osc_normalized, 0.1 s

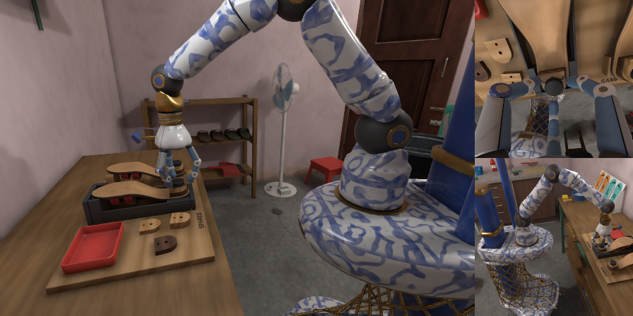R 549 -54 95, 0 0 -100, -40 -91 0, 49, tips 0 -32 147, 28 16 146, -29 16 147. Base. Camera 365 540 375, 3 -94 -35, -100 -3 -1

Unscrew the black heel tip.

[-0.003, -0.001, 0.000, 0.001, 0.000, -0.333, 0.32, 0.000, 0.009, 0.001, -0.006, -0.003, 0.000, 0.010, -0.007, 0.000, 0.000, 0.000, 0.000]
